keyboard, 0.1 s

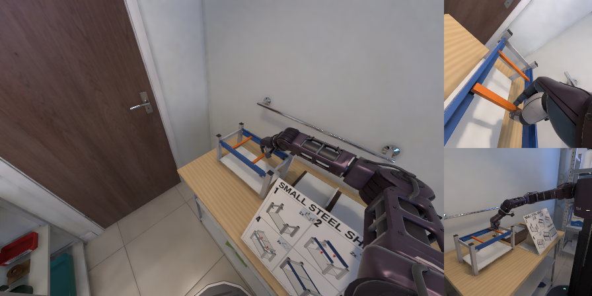R 200 486 497, 13 98 13, -42 -6 91, 2, tips 11 29 104, 13 50 106, 5 38 54, -9 36 48, -18 35 43. Base. Camera 663, 0 67 74, 100 0 0

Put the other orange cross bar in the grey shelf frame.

> d1 f2 x2
